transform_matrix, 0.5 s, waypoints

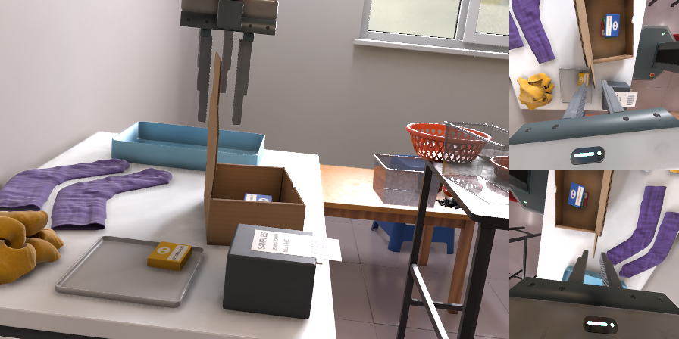R 621 -245 217, 0 0 -100, 98 17 0, 29. L 566 63 218, 1 0 -100, -99 -17 -1, 38. Camera 463 954 374, 5 -97 -25, -99 -8 9
right matrix: -0.173 0.985 0.001 0.621 0.985 0.173 0.003 -0.245 0.003 0.002 -1.000 0.217; gripper: 0.029
left matrix: 0.169 -0.986 0.008 0.566 -0.986 -0.169 -0.002 0.063 0.004 -0.008 -1.000 0.218; gripper: 0.038

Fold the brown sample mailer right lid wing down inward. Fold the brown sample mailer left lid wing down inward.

right matrix: -0.174 0.985 0.002 0.621 0.985 0.174 0.003 -0.243 0.003 0.003 -1.000 0.183; gripper: 0.020
left matrix: 0.164 -0.986 0.007 0.567 -0.987 -0.164 -0.001 0.063 0.002 -0.007 -1.000 0.183; gripper: 0.020
